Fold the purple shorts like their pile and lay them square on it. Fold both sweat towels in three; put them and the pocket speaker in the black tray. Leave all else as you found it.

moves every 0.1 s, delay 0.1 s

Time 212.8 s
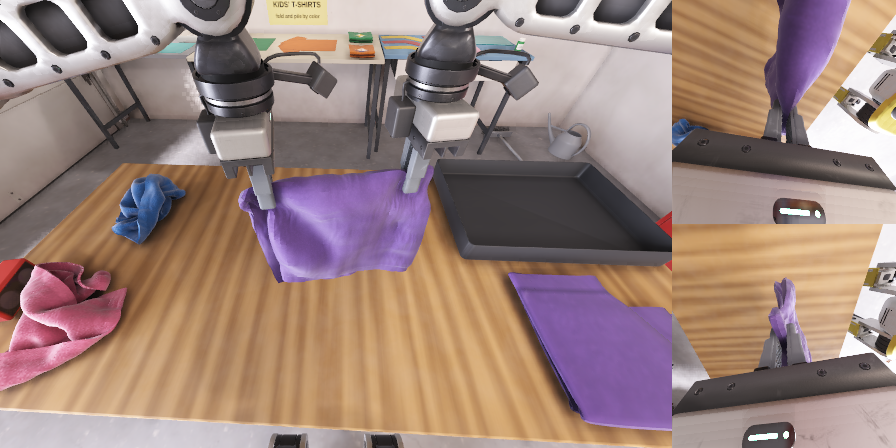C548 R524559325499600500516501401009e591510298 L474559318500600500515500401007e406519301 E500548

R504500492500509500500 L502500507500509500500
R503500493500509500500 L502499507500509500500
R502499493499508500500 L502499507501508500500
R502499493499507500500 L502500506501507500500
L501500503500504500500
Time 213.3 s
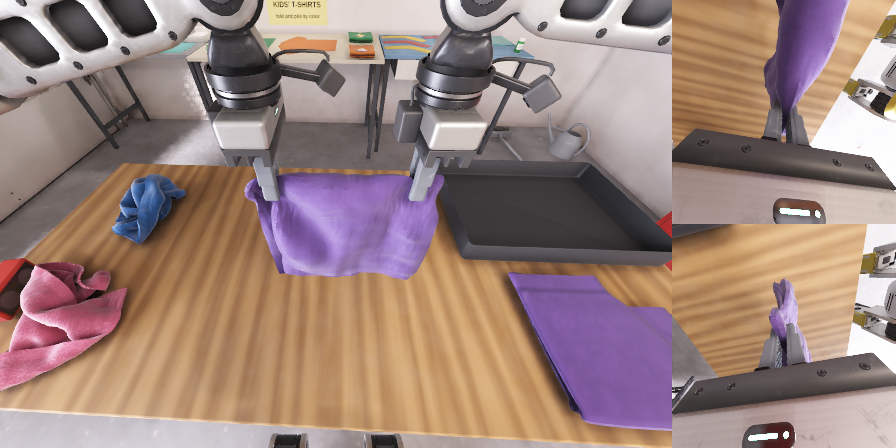C548 R526559321499600500500500400008e594509296 L476559322500600500500500400007e408520302 E500548

hold
hold
hold
hold
hold
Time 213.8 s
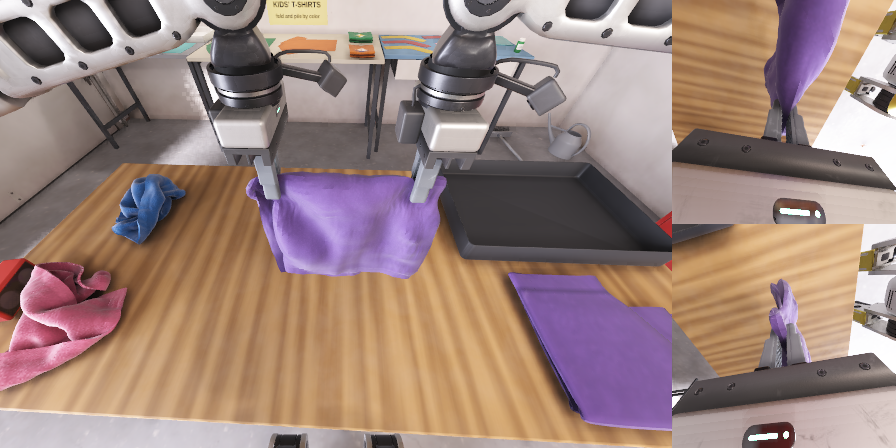C548 R526559321499600500498500400008e594509296 L476559322500600500498500400007e409520302 E500548

hold
B499500500
B492500500
B479500500
R501499498 B464500500
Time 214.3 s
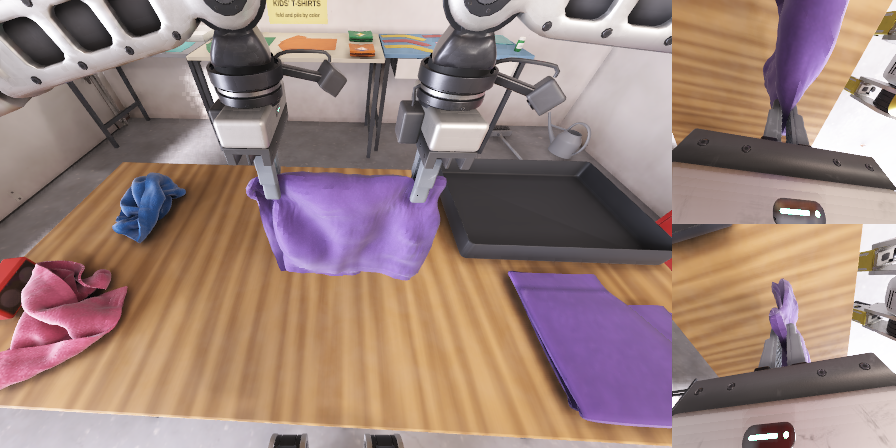C548 R526559321499600500498500400008e594509296 L476559322500600500498500400007e408520303 E500548

B452500501
B444500501
B440500501
B441500501
B446500501
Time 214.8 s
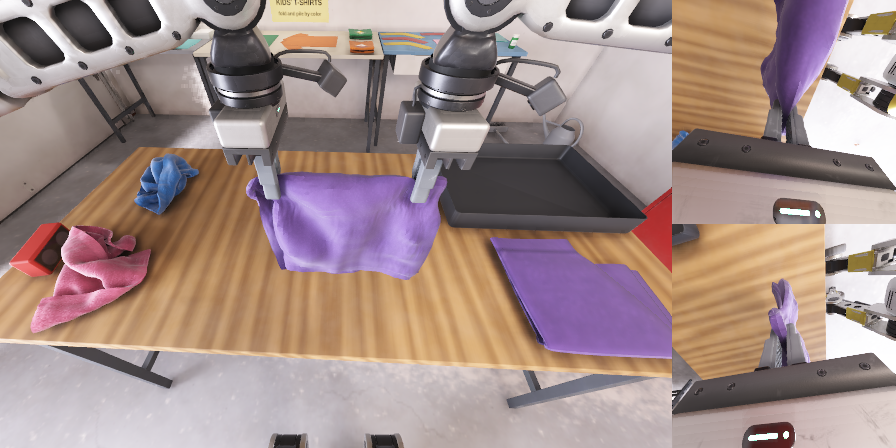C548 R526559321499600500498500400008e594509299 L476559322500600500498500400007e409520306 E500548

B455500500
B468500500
B483500500
B496500499
B502500494
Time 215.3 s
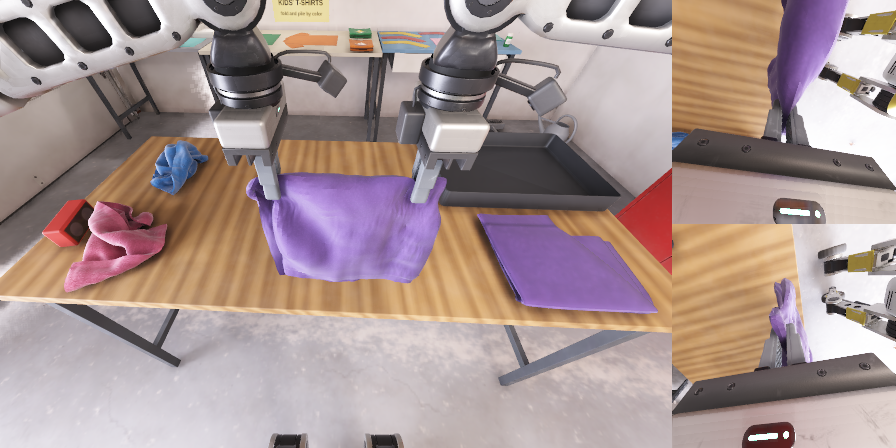C548 R526559321499600500498500400008e594509297 L476559322500600500498500400007e408520303 E500548

R500500501 B503500487
B501500480
L501499499500501500500 B501500473
B502500466
R501500500 B502500460
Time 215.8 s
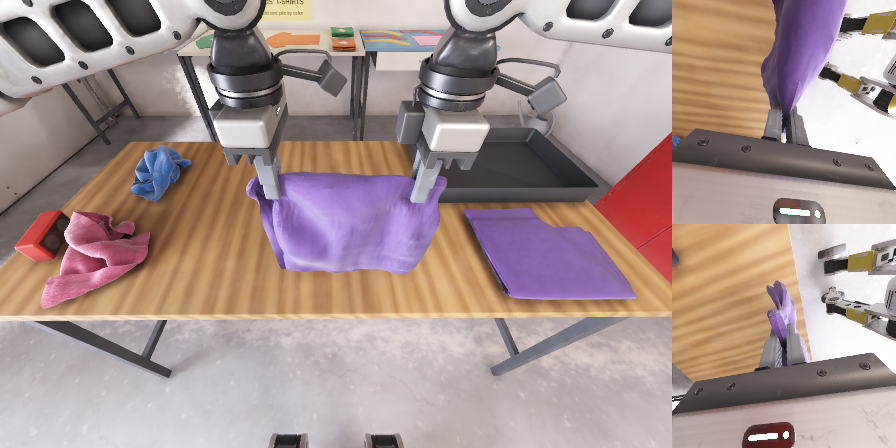C548 R526559321499600500498500400008e594509297 L476559322500600500497500400007e408520301 E500548

R501500500500501500500 B503500454
B503500448
L501500500 B504499442
B504499437
B505500433
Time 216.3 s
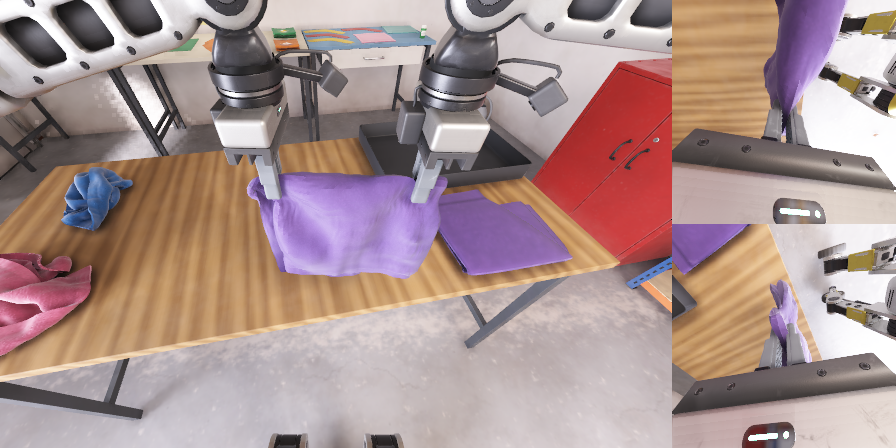C548 R527559321499600500497500400008e593509298 L476559322500600500497500400007e407520300 E500548

L500499500 B505500429
B505500425
R501500500 B505499422
B505499419
B506500417
